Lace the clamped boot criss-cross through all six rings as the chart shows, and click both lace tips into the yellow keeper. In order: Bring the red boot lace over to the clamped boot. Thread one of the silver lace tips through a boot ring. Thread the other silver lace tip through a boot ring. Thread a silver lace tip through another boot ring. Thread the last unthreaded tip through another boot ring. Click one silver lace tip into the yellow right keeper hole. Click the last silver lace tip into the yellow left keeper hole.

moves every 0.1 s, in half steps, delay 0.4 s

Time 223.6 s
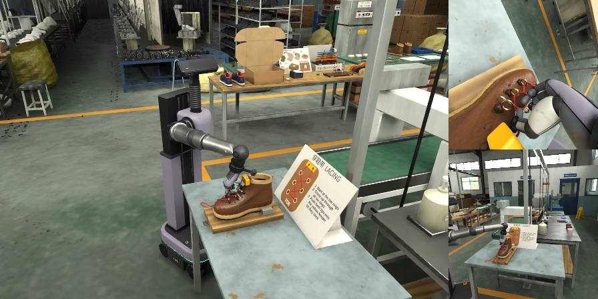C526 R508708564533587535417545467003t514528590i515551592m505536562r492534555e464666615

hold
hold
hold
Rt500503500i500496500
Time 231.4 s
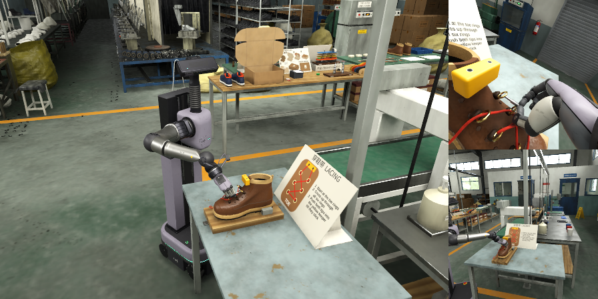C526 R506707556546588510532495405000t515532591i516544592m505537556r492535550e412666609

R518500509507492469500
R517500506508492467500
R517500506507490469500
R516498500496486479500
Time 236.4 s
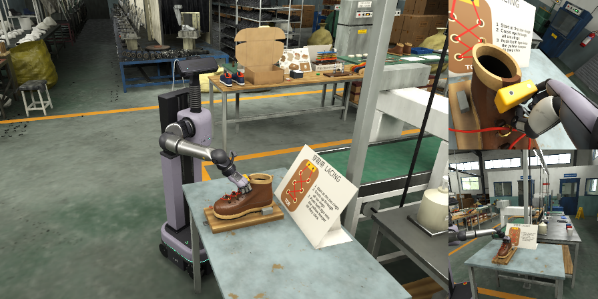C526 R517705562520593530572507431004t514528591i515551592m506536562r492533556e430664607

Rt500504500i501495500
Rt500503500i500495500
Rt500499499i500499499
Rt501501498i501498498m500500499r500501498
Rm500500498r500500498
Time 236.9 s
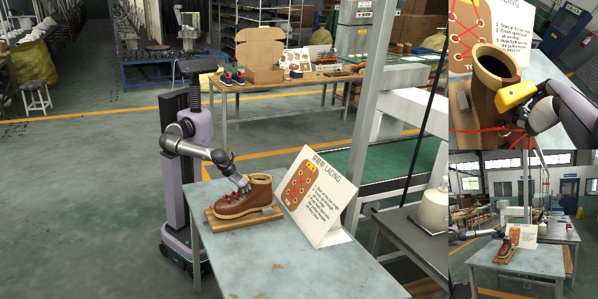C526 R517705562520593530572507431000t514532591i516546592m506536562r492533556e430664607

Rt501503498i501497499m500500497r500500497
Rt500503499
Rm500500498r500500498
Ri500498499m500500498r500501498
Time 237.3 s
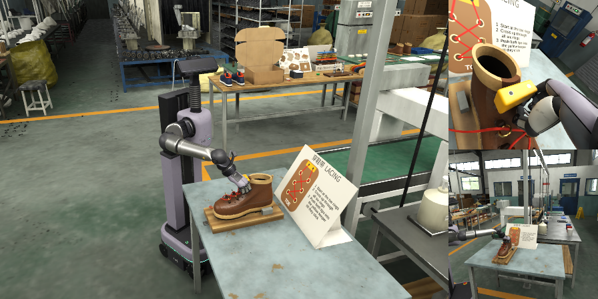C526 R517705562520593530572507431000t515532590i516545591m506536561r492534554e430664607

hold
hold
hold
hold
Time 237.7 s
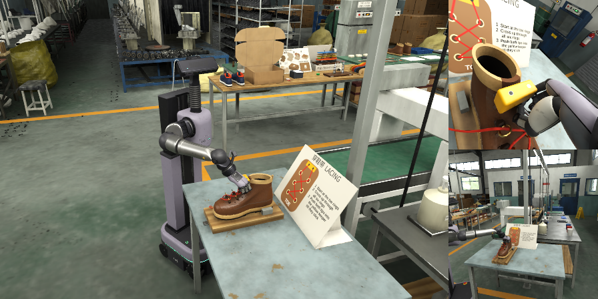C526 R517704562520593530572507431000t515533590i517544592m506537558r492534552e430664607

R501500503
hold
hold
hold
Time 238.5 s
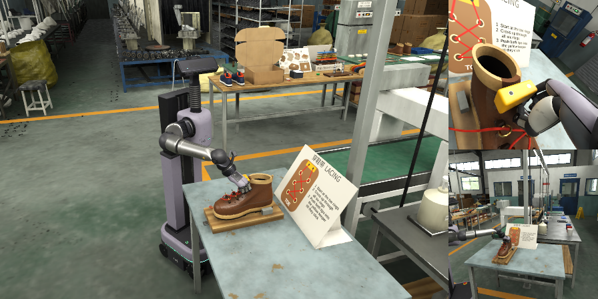C526 R517705562520593530572507431000t515533590i516544592m506536557r492535551e430664607

R502498497513534489500
R502498497514534488500
R502496497516534486500
R501496498517526484500
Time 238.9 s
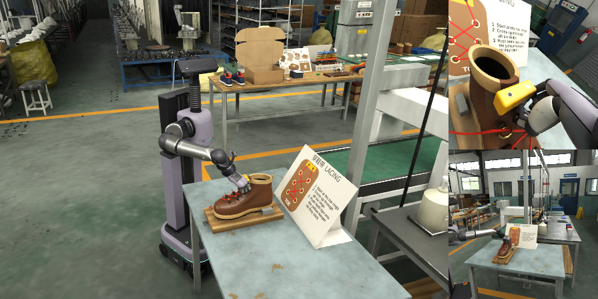C526 R517704562525592532566508425000t515533590i516544591m506536557r492535551e428665606

R500496500517516480500
R499494502520506475500
R497494501522498471500
R496494502521494466500
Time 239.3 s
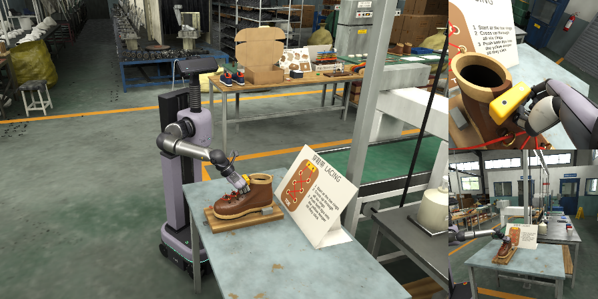C526 R518704561537587534552510415000t515533590i516544591m506536557r492535551e426664607

R497494505517492461500
R497492505515494456500
R495492504515494453500
R493490503514496450500
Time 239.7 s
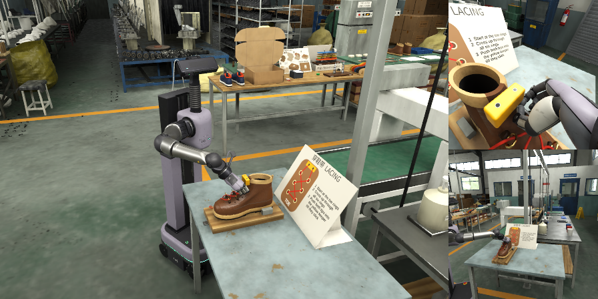C526 R518703561550576542553513416000t514533590i516544591m506536557r492535551e423668606

R492492502514496450500
R493492500514498450500
R493492500514498450500
R493492500511500448500
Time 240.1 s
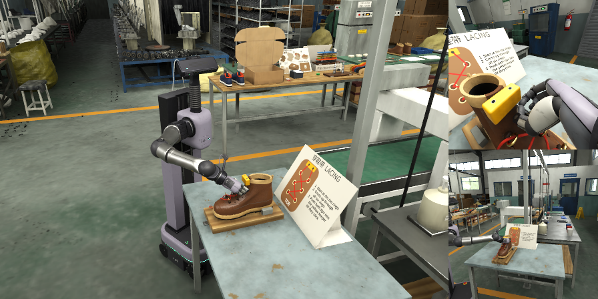C526 R518702562564558550558506419000t514533590i516544591m506536557r492535551e418675606

R493492503506500448500t501502499i500497498
R492490505503500448500m500500499r500500499
R492488505502500447500
R491486506500500453500
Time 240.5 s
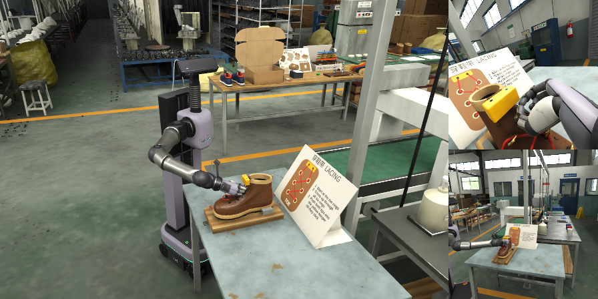C526 R518700562576534555559495420000t514533590i516544591m506536557r492535551e415683606

R491480506502500459500
R490480508500500469500t500502500i500498499e501536505
R491480506
R491478506497504501500
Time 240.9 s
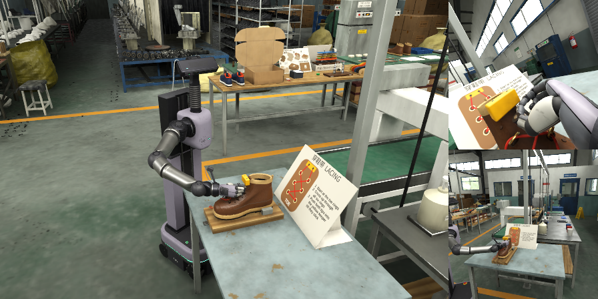C526 R517698562583511555556480420000t515533590i516544591m506537557r492535550e414692608

R494478506496510518500r500500501
R496476507493516538500
R499478506492520551500
R500478504491524558500
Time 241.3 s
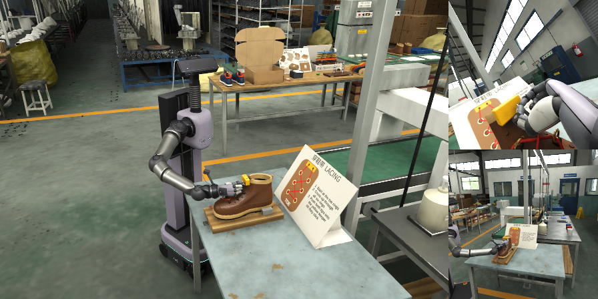C526 R515695563584501555553474419000t515533591i516544592m506536557r492535550e413696608

R499478502488526558500
R499476502488526558500
R499476502487526560500
R500476500489528561500t501502499i501497498r500500499
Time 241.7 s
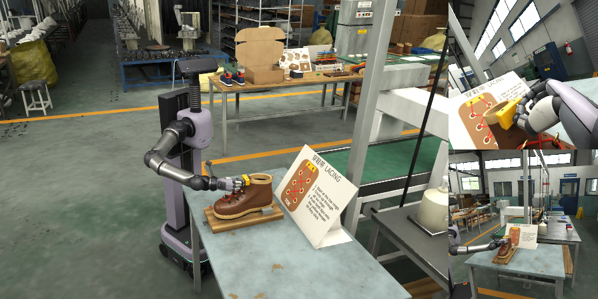C526 R515692564585524547551483416000t515533591i516544592m506536557r492535551e408685609

R501478498488530563500t501503498i501496498e527416505
R504478498485528563500
R509478501483526562500t500503498
R518480509480520563500
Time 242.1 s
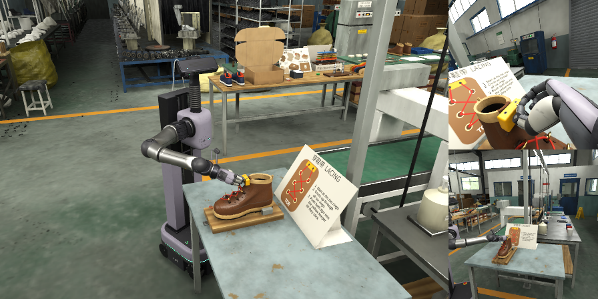C526 R516690565577553535544494411000t515533591i516544592m506536557r492535551e407671609

R527484517479512565500
R533488522478506566500
R537492525478502564500
R530494520483500548500
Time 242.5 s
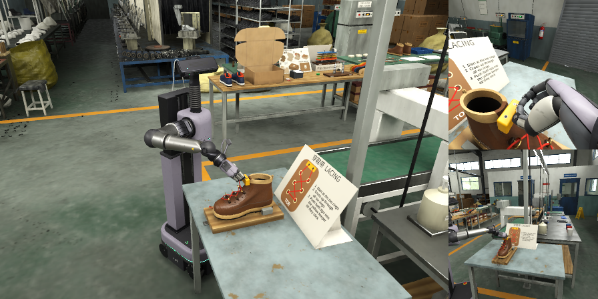C526 R516689564558579520533500406000t515533591i516544592m506536557r492535550e415659610

hold
R506496509
hold
R501498503499500502500
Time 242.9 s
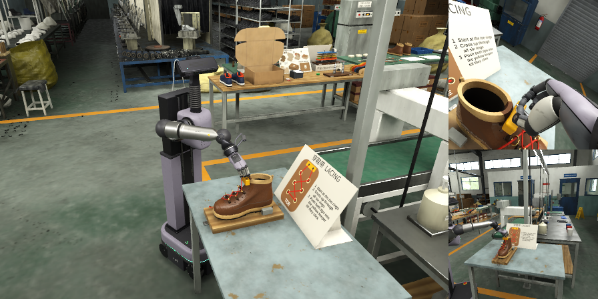C526 R521688567529595509531500405000t515532591i516544592m506536557r492535550e429648612

R502498504
hold
hold
hold
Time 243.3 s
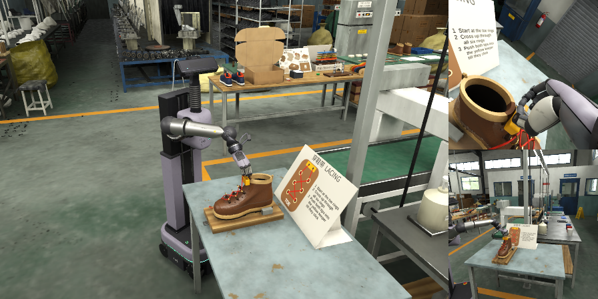C526 R521688567524597508531500405000t515532591i516544592m506536557r492535550e432647613

hold
hold
hold
hold
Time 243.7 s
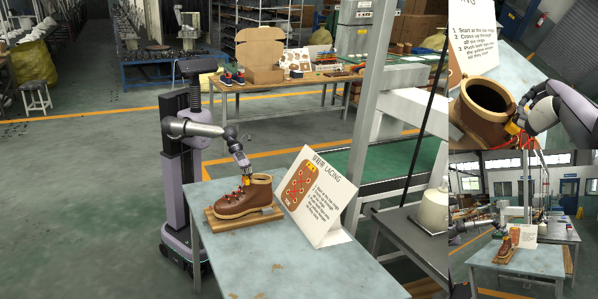C526 R521688567524597507531500405000t515532591i516544592m506536557r492535550e432647613

hold
hold
R502502501495500511500
R502508501495500520500
R503512502495500520500
R502512501
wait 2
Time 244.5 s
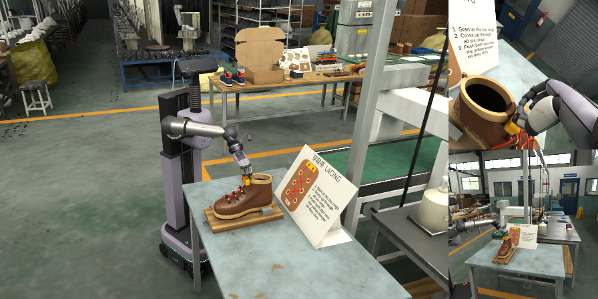C526 R521689567520598506531500405000t515532591i516544592m506536557r492535550e434646614

hold
hold
Rt500503499i500498499m500500499
Rt500501500i500499500m500500499
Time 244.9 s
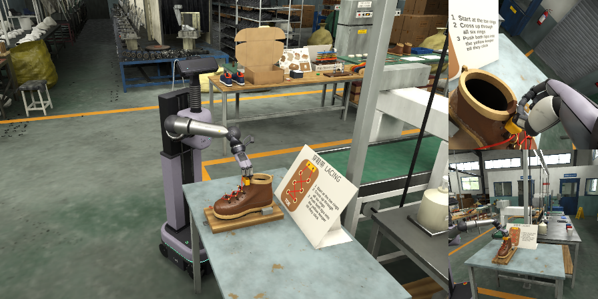C526 R521690567514599505531500405000t515532591i516544592m506536557r492535550e436646614

Rt500499500i500501500m500500501
Rt500497500i500502500m500500501
Rt500496500i500504500
Rt500493500i499508500m500500502r500500502
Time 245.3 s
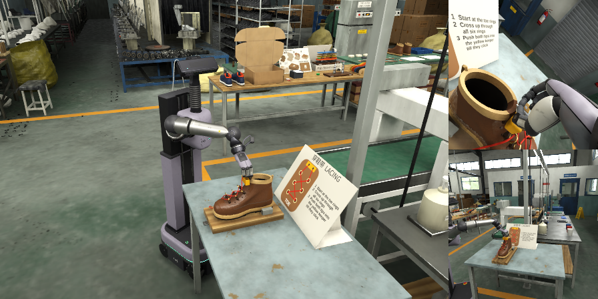C526 R521690567514599505531500405000t515532591i516544592m506537556r492535550e436646614

Rt500496500m500500503r500499503
Ri499505500m500500504r500499504
Rm500500503r500499503
Rm500500503r500500502
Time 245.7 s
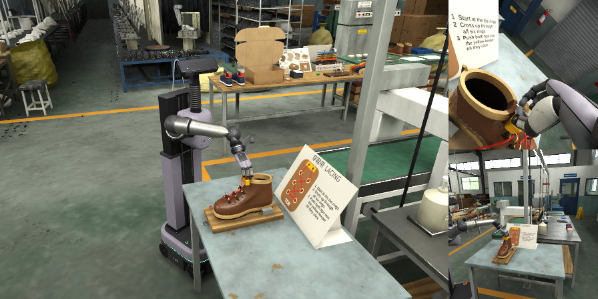C526 R521690567514599505531500405001t515529591i516548592m506536557r492535550e436646614

R499498502499500502500
R491500499496500507500r500500501e499504497
R482500499493500515500
R474502496492500521500
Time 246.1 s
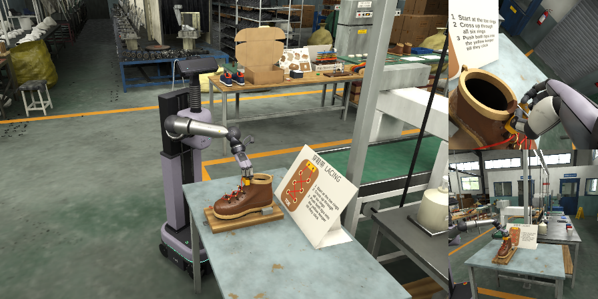C526 R521690567514599505531500405006t515526591i515553592m506536561r492533554e436646614

R472502497493500524500
R478500498494500517500
hold
hold
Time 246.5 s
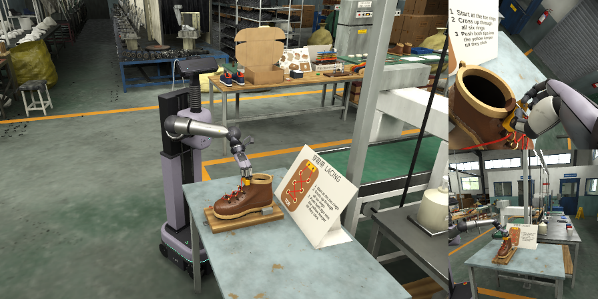C526 R519691566508600502531500405006t515526591i515553592m506536562r492533555e436646614

hold
hold
Rt499499499
Ri499501500
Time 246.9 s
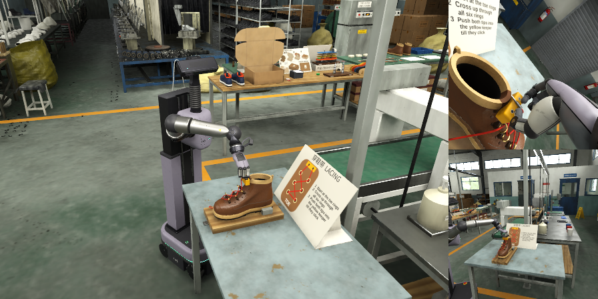C526 R516691566501600500531500405006t515526591i515552592m506536562r492533555e437645614

R501500503500504500500
R496500502500514500500
R493500503499526502500
R493500503499524502500
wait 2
R499500502500502500500
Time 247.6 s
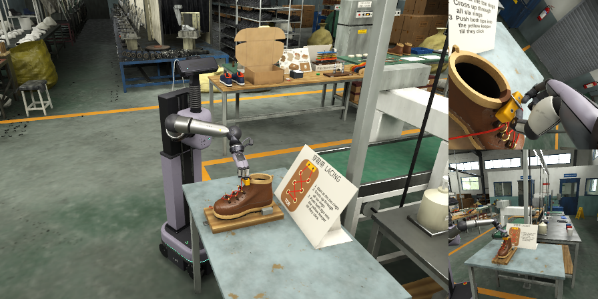C526 R516691566500600500527500404007t514526590i515553591m506536562r492533555e438645615

hold
Rt500501501
Rt500504501i500496500
Ri501495500
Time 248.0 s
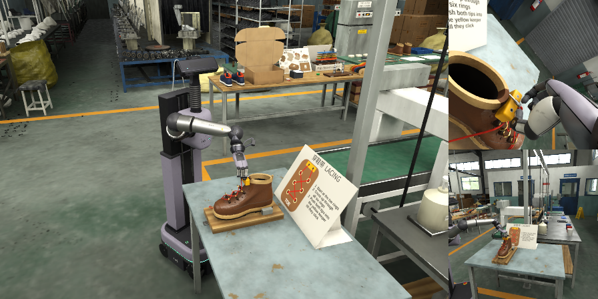C526 R515691566500600500519500402007t514525590i515553591m506536562r492533555e439644616

hold
Rt501503500i501495500
Ri500495500
Ri500495500
Rt500503500i501494499
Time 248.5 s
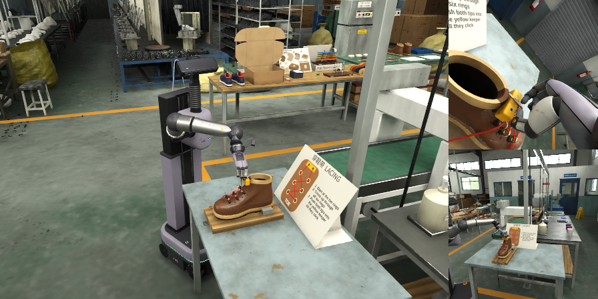C526 R515691566500600500519500402002t514529590i515550592m506536562r492533555e439644616

Rt500503500
Rt500504500i501494498
Rt500500499i500498499
Rt500502498i500496497m500500498r500500499
